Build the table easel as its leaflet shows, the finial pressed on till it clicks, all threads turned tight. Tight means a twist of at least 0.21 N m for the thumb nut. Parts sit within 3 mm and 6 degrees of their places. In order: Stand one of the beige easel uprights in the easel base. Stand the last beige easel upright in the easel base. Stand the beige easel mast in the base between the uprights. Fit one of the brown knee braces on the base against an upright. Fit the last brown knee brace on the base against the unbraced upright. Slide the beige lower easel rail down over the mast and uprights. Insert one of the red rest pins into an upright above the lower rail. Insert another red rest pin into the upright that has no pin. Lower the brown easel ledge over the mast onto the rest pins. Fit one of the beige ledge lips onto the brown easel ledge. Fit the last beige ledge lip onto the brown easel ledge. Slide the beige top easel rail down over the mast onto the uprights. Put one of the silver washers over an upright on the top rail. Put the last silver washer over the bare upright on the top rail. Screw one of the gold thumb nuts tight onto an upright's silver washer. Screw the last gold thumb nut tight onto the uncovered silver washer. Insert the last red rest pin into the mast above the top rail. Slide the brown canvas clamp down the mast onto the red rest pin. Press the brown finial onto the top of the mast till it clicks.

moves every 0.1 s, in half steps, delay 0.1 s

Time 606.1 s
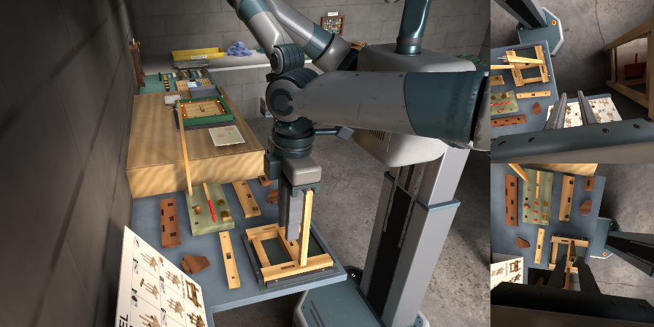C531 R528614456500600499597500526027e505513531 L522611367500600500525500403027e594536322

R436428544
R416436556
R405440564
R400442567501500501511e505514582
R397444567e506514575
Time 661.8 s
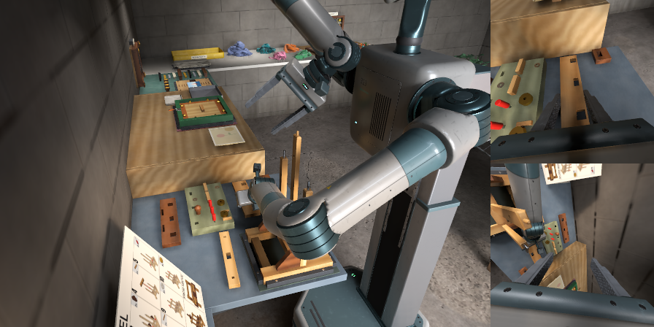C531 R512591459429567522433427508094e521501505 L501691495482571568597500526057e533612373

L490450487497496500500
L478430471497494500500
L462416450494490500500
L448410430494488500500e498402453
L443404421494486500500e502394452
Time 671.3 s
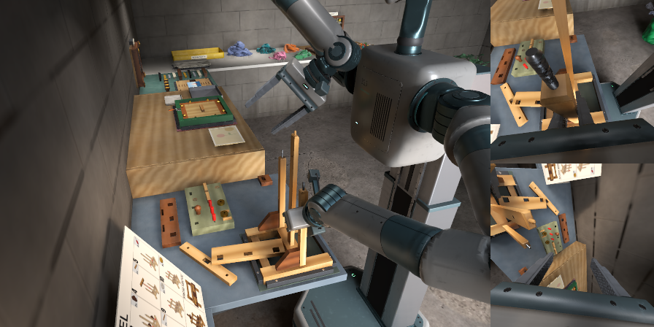C531 R512591459429567522433426508094e520501505 L535658425486575565597496525018e591584315

L500498503500500500500
hold
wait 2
L500496503
L501498501
hold
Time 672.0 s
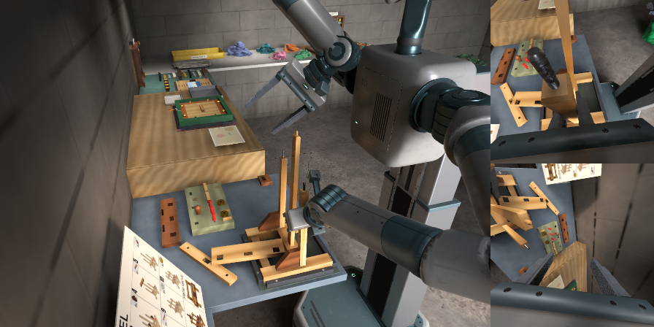C531 R512591459429567522433426508094e521501505 L536658426486575565597497525018e592585315

L500498503
hold
L501498501500500500500
hold
hold
hold
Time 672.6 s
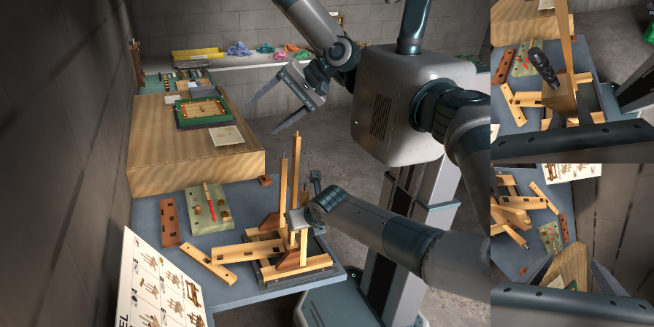C531 R512591459429567522433426508094e521501505 L536658425486575565597497525018e592585315

R501500501494504500488 L500498503500500500540
R501502501489508500500 L500498503499500499540
R501502501480516500500 L502498504499500499534
R501504501475522501500 L500496503
R500504500467526499500 L498486496500502503500
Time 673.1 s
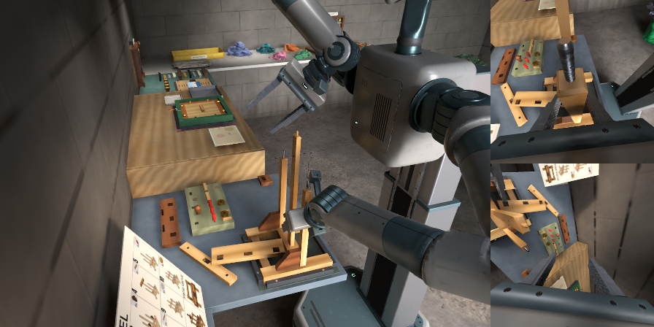C531 R511591459430569521433427517082e520502507 L536658425486575565597497525060e592585315

R500504500465528499500 L497474486499502504500
R499504499462530499500 L499458472
R501504499462532499500 L508446460499500504500
R501504499463532498500e492502523 L513436452
R503504497465534499500 L516432446
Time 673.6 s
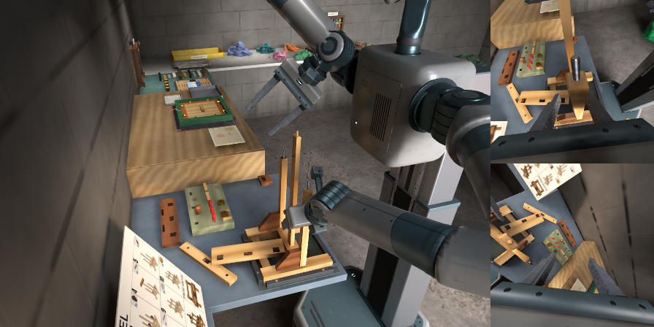C531 R511592458435574517440436548082e517502512 L535651420484575564597499524060e600581313

R500502497465534499500 L514430442499498499500
R500502497465534499500 L510436440498496496500
R500502497465532497500 L497448436496490493500
R500502497465532497500 L483464437493482490500
R501502496465534497500 L465480439488472486500
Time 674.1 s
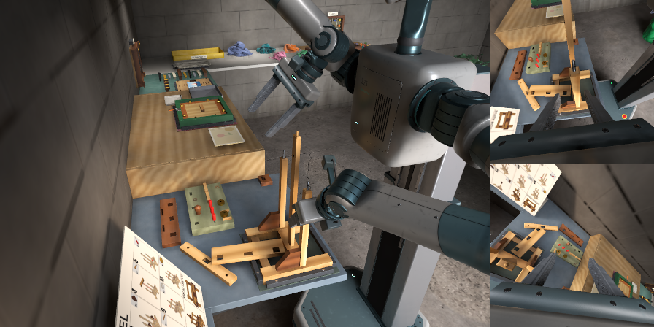C531 R511593457440579513455453576082e516503516 L537639407483576563596498528060e613576311

R498502496465534497500 L449492446487464482500e482480502
R500500494466534495500 L434496465485460481500e445474508
R500500494466534495500 L425498486485460481520e421470513
R501500496466536495500 L421502507484460482500
R501500496466536495500e496504521 L423504523484460482500
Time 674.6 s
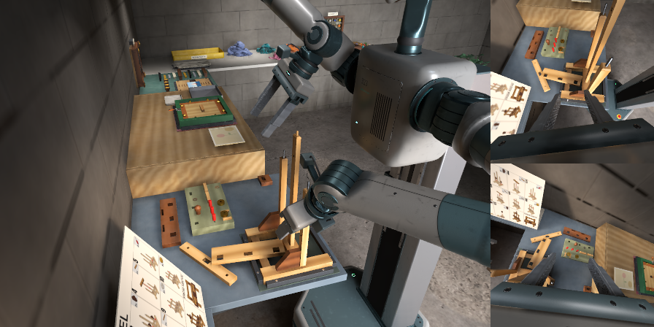C531 R511594455445583507475476594082e514504521 L525637398479584551585489552080e603571312

R501498496469536495500 L429510534484460482500
R503496494469536495500 L433518541484460482500
R501496493467536494500 L439530544484458482500
R501496493467536494500 L443538545484458482500
R501496493467536494500 L449546545485458481500
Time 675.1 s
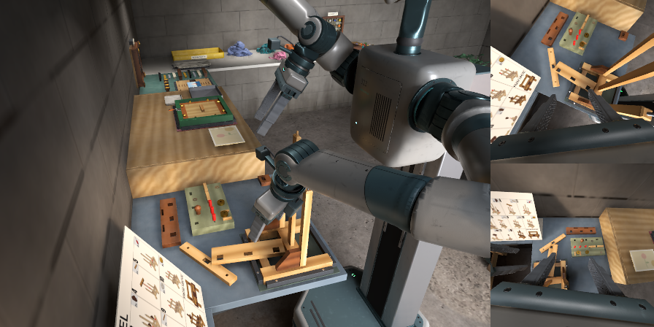C531 R511593453450586501501499600082e513504526 L510641405480592535564486575080e578566321

R501494493469536492500 L457552545485460481500
R501494493469536492500 L463556545485460481500
R500494492469536492500e493506524 L466560545484460482500
R501492490469536492500 L468562545485460483500
R501492490469536489500 L471564544485460483500
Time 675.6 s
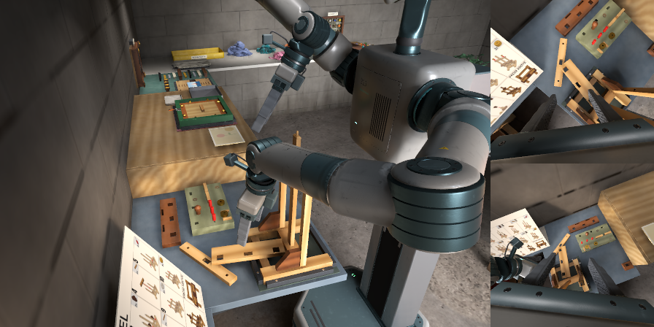C531 R510593451454588494528521594082e512505530 L501653414486597519537487592080e555567335

R501490493469536489500 L473564543484460482500e410518585
R501492493470536488500 L474564544484460482500
R500490492470536488500 L473562543484460482500
R501490490470536488500e493504521 L475562543487460482500
R501488490470536488500 L480558539487466485500
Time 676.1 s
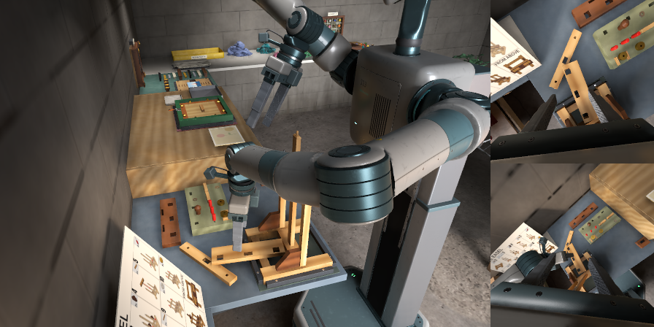C531 R510591449459590486553537576082e511507536 L494667423496600506507495600080e538572352

R501488490471538489500 L485552530490472487500
R501488490471538486500 L492540520493482493500
R503488489471536486500 L496524510496490496500
R501486487471536486500 L499512504499496499500
R500486489473536485500
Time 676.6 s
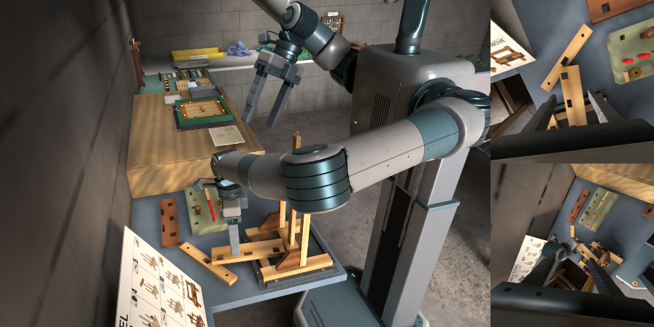C531 R510589447462590478574544550082e510507540 L491676427503600500491501600080e532577362

R500486489471536484500 L501500501
R501484490471536484500e496508524
R501484490471536484500e499506524
R500482492473536482500
R500482489473536482500
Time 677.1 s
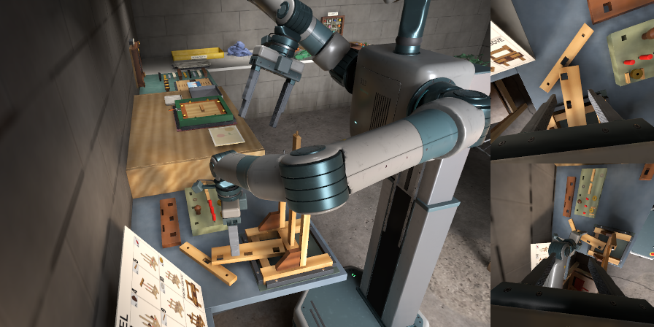C531 R509586444466589469589541519082e510508545 L491677428503600500491501600080e532577362

R498482490474536481500
R498482490474536481500
R498482490474536481500
R500480489474534481500
R501480490476532482500
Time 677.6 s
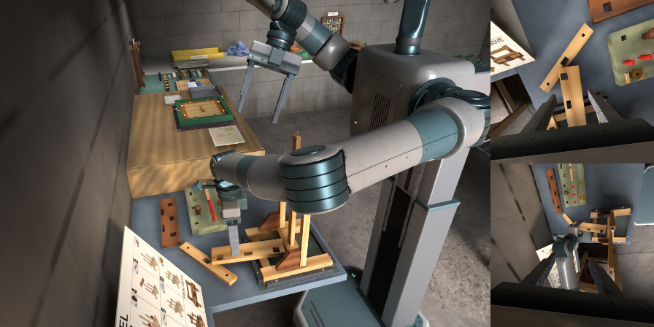C531 R508583442469587461595529488082e510510550 L491677428503600500491501600080e532577362

R501484493481526485500
R501488496486518489500
hold
R501496499
hold
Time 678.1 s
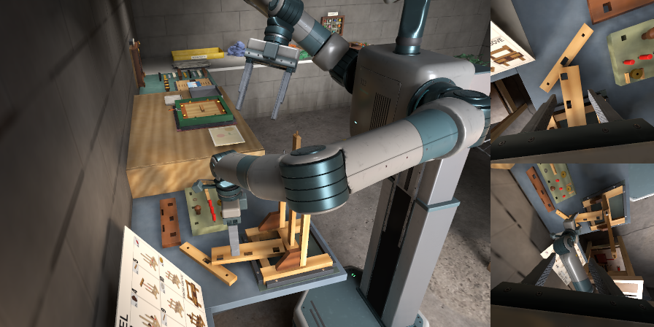C531 R508580441470585456594518471082e509511552 L491677428503600500491501600080e532577362

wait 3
R503498500 L503500500
hold
hold
R501500499496496502500e497506509 L514500500
R501500499493492502500 L524502501
R500502500487484505500 L542506502
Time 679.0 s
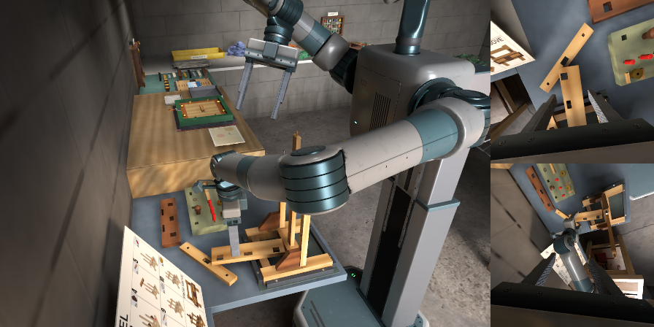C531 R508580440471584454594518472082e509511553 L492677427503600500491501600080e532577361

R501502501482476507500 L552510503
R499504501478468509500 L551520505499500499500
R497504503475466509500 L541530503
R497506503473464508500 L526538502
R499506501472464509500 L513542501
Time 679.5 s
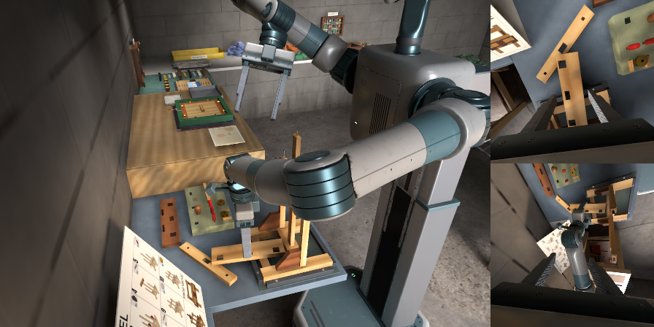C531 R507581440477575438597520488082e505523566 L501681428503600499491501600080e533580359

R500504503473464510500 L506534500
R501504501473464510500e489580564 L503524500500500500460
R503504503475464509500 L503514500500500500460
R503504503475464509500 L503506500500500500460
R503504503473464508500 L503504500500500500490
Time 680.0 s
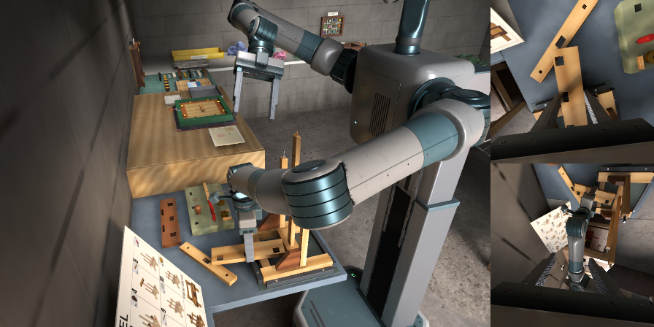C531 R507583441491561421596526509082e502540579 L502687428504600499491501600057e533583360

R500504503473464508500 L503504500499500501490
R499504504473464508500 L503504500499500501490
R502504504473464510500 L503502500
R502504504473464510500 L503492500500500500500
R503504506473464510500 L504480501
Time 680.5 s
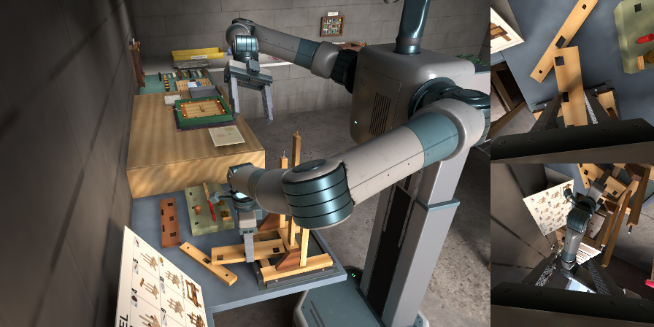C531 R507584442512543411588536530082e501560587 L502687428504600499491501600058e533583360

R504504507473466510500 L503460500508500497500e507474487
R504502507475468509500 L501444501515500493500e518470470
R506500506479474508500 L500436500525498488500
R506498503483480506500 L500436500534498485500
R504498501490488504500 L497438500539498482500
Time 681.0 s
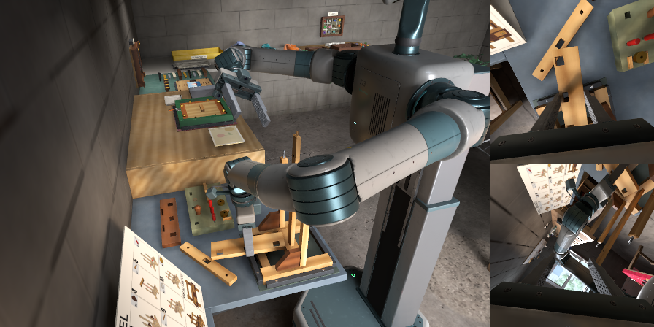C531 R506585444529530409579546540082e499582587 L502678429508599508490493599058e537579354

L496440502543498481500
L494440503545498479500
L496440502546498481500
L497440503543498481500
L497438503543498481500
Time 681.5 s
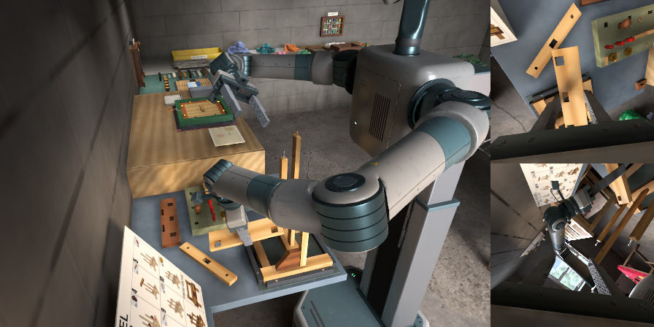C531 R507585444532528409577548542082e499584587 L500666429522590538486464592058e545584344

L497436503543498481500
L496436502545498479500
L499436501545498479500
L501434501545498479500
L503432503543498481500
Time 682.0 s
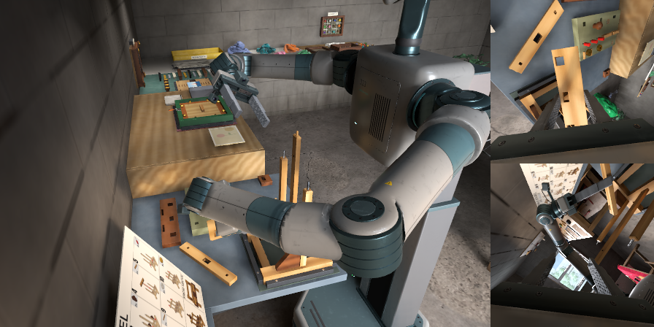C531 R507585444532528409577548542082e499584587 L499653429533569564478439576058e549592341

L504432501543498481500
L504432501543498481500
L506432503545498479500
L509430503545498479500
L511430503545498479500
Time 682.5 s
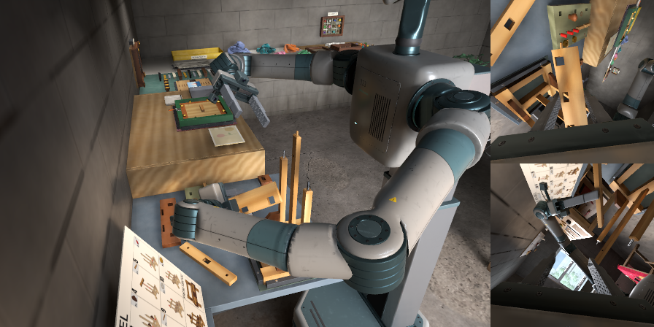C531 R507585444532528409577548542082e499584587 L500639430539540583467423554058e552600341

L514430503545498479500
L516432504545498479500e506538508
L518432504545498479500
L518432504543498481500
L521432504543498481500
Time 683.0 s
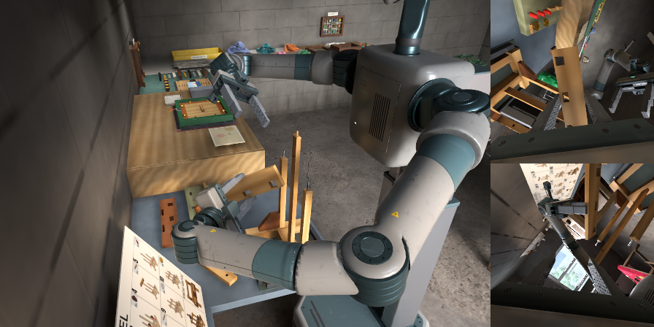C531 R507585444532528409577548542082e499584587 L502625430541506591454415527058e555608341

L521432504545498479500
L523432502545498479500
L523434502545500479500
L523434502545500479500
L523436502545498479500
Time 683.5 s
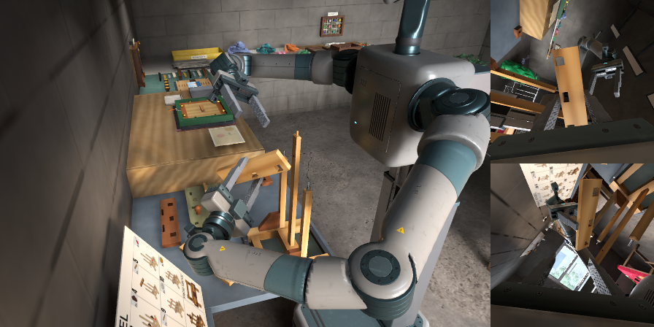C531 R507585444532528409577548542082e500584587 L506611431539472588442419499058e560617341

L524436501545498479500
L524436498543498481500
L524436498543498481500
L523438497543498481500e523546514
L521442498543498481500e523544514
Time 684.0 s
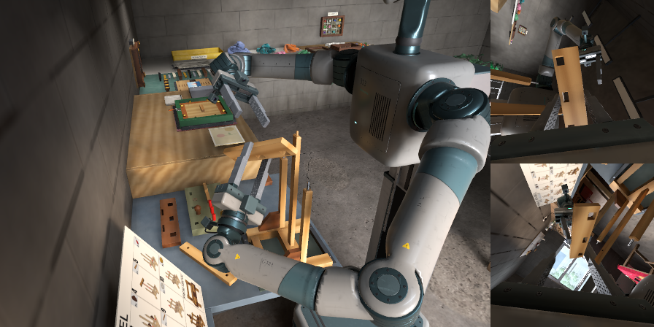C531 R507585444532528409577548542082e499584587 L511598431531440574431432474058e566628343

L520446497541498481500
L517456497532498484500
L513468498524500490500
L508480500
L506490500507500498500
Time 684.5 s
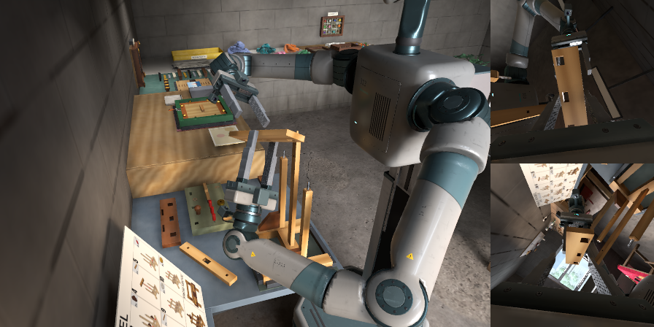C531 R507585444532528409577548542082e499584587 L514588431522421557424449459058e570635345

hold
hold
hold
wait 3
R506504494
R507510487501500501500
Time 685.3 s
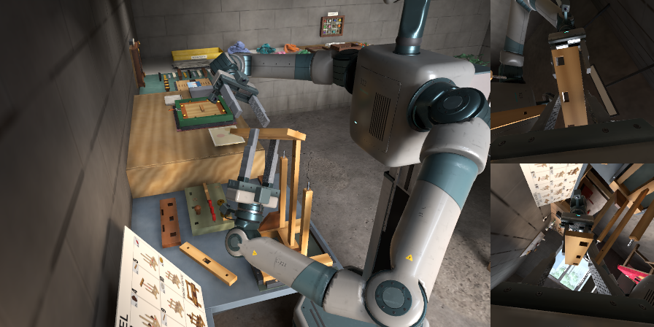C531 R507585444532528409577548542082e499584586 L514588430522420556424450458058e570635345

R509518476503500503500
R511524469503502506500
R511528466503502506500
R511526469e487494476
R509520476
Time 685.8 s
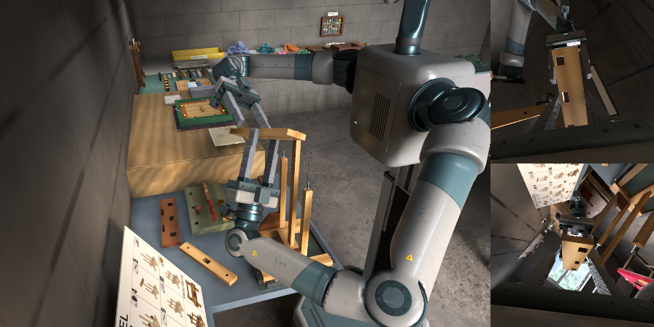C531 R508590438530530410576549542082e497583582 L514588430522420556424450458058e570635345

R507512484
hold
R503500497
R501498499500500503500
R503498500500500503460
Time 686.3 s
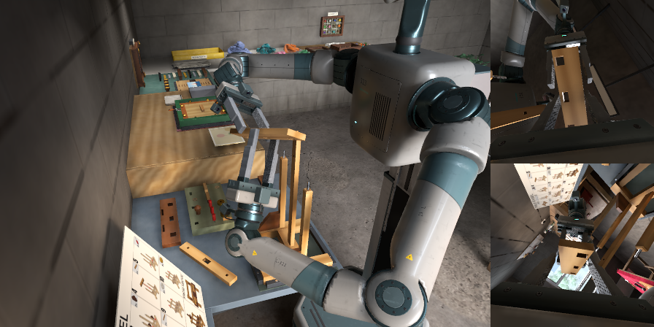C531 R509592436530531410576550542082e496583580 L514588430522420556424450458058e570635345

R503498500501500501460
R503498500500500500460
R503498500500500500490
R503498500500500500490
R503498500500500500490
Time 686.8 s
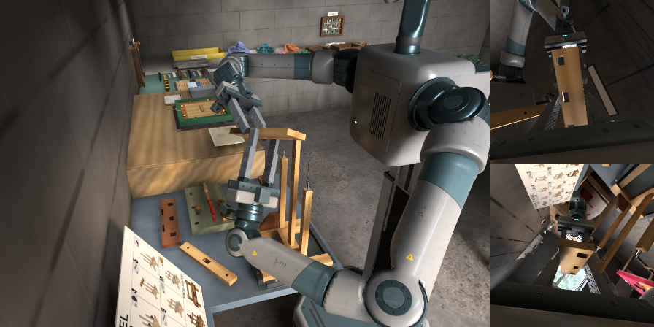C531 R509592435530531410576550542057e496582580 L514588430522420556424450458058e570635345

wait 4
L503498500500500500518
hold
hold
hold
L501504496
L498514490
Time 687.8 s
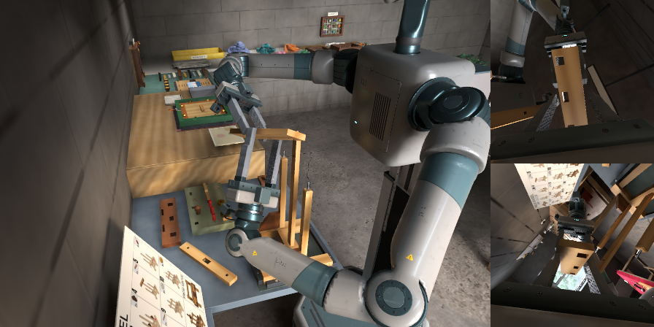C531 R509592435530531410576550542057e496582580 L514588430522420556424450458076e570635345

L495530479499500501500
L491548466496500502500
R504494504501502499500 L492554459489500506500
R507490510504504496500 L498550459479502510500
R512482522511508491500 L505540463469502515484
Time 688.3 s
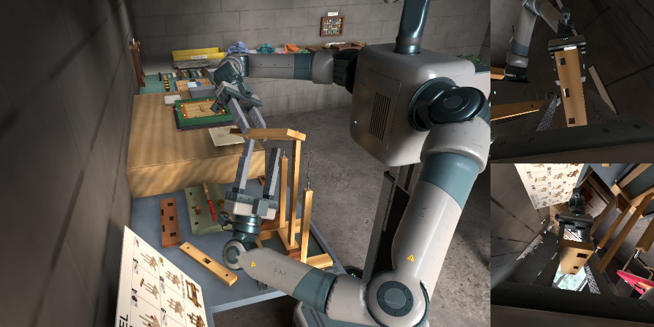C531 R509591436530531410576549542057e496581581 L512596424523422559425447460076e571634344

R518472534518512487500 L511530469462502516500
R524462545527516484500 L514524471457502519500
R528456552529518481500 L515522473455502521500
R535456550531520480500 L514522471455502521500
R543460541532520478500 L514524471455502521500
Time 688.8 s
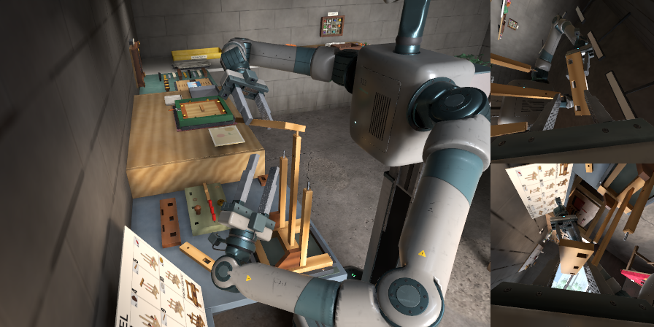C531 R512585444524542413585534541057e500564587 L514603418532445577432429478060e571623336

R550470523532520478500 L512524470455502521500
R557484502533520479500 L513524469455502521500
R560500483532520478500e503396448 L515524467455502521500
R559510468531520480500e497398431 L513524466455502521500
R552520466526518481500 L512524464454502522500
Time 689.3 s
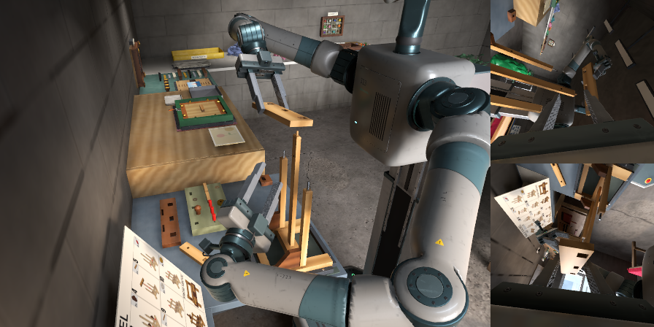C531 R523581446520559422594512533057e503542582 L516608411539478589444418504060e572610329

R540524472521514487500 L511524466454502522500
R525524482514510491500 L511526466454502522500
R513520493 L511526466455502521500
R506514500 L511524466455502521500e507442481
L509524464455502521500
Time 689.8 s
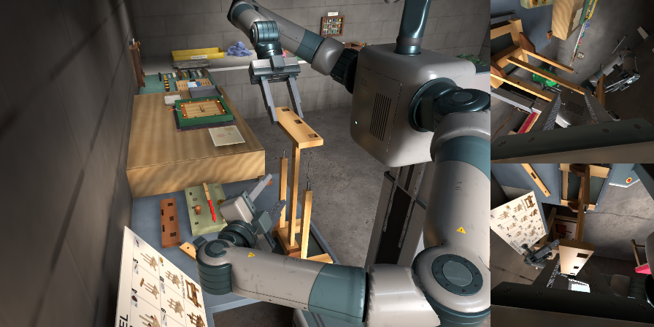C531 R529586441519567428597500525057e502533573 L518614403541514590457416533060e575598325

L508522463454502522500
L509524462454502519500
L509524459454502519500
L508524457455502521500
L506522459454502522500
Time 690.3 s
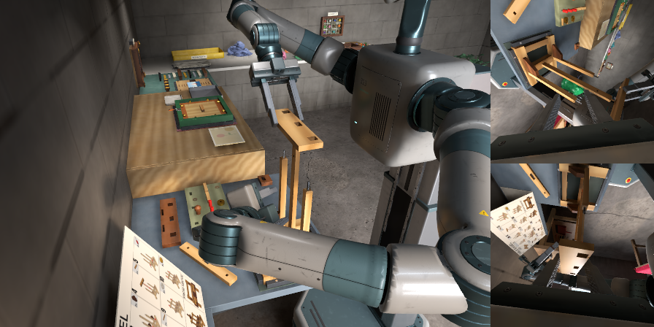C531 R529587441519567428597500525057e502534573 L520619395538548579469426560060e578588321

L505520457454502522500
R503498503 L506520459455502521500
L506520456455502521500
L506520456455502521500
L505518455455502521500
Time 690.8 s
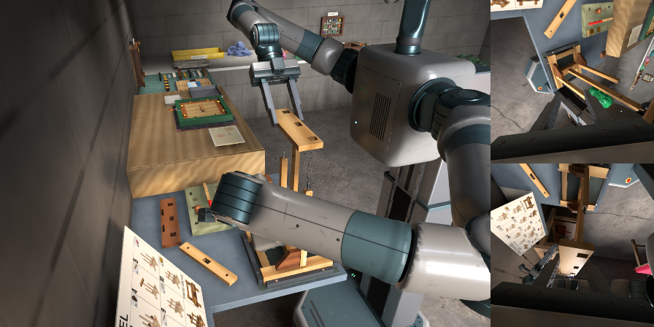C531 R529587441519567428597500525057e502534573 L521624386529576558480445581060e582580318

L505516455455502521500
L506516453454502519500
L506516453454502519500
L505514455455502521500
L505514455455502521500
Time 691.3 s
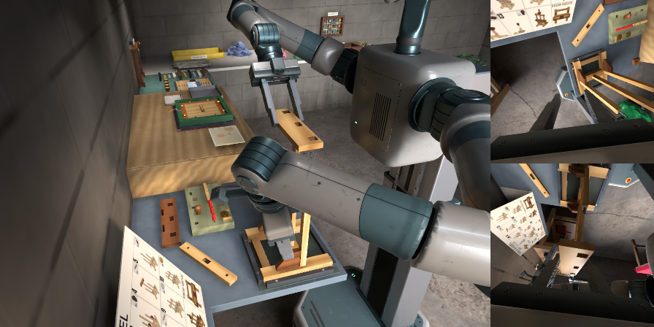C531 R529587441519567428597500525057e502534573 L522628376517594529487473595060e586575317

L503512456457502519500
L503510462462502516500e503480500
L502506472471502513500e504484498
L501502482482502510500e504492498
hold
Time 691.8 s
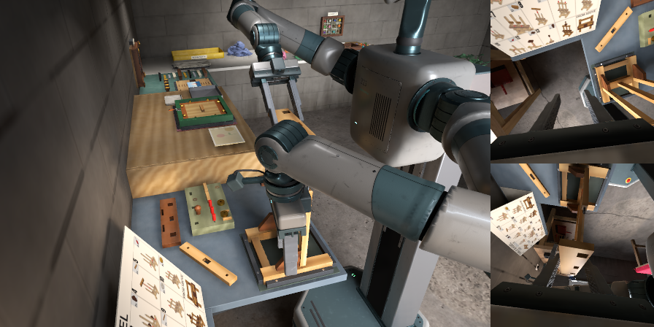C531 R529587441519567428597500525057e502534573 L522631367505600503490498599060e588572316

L503498497496500502500
hold
hold
hold
hold
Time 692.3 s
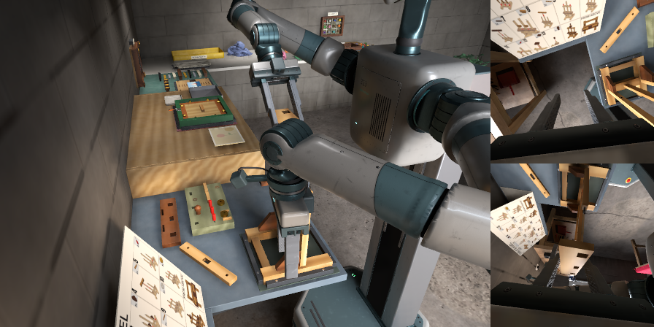C531 R529587441519567428597500525057e502534573 L522631366504600500490501600060e588572316

hold
R503498503 L502498504
R502498504
hold
hold
R503498503
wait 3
R503500503
R503504503
R503508503
